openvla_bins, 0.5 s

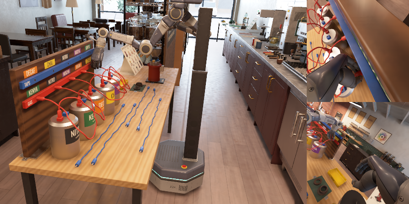R 3 -544 2248, -45 89 10, -82 -36 -45, 27, tips 15 26 124, 21 67 125, 4 68 126, -13 68 122, -27 70 110. L -412 -253 1818, -21 65 73, 17 -71 68, 11, tips 15 -34 124, 22 -59 126, 4 -59 125, -13 -54 122, -28 -55 110. Base. Camera 734, 4 -93 -37

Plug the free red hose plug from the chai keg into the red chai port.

128 128 128 128 128 128 71 128 128 128 128 128 128 128 128 128 128 128 128 128 128 128 127 126 127 126 137 116 0 128 128 128 128 128 128 128 128 128 128 128 128 128 128 128 128 128 128
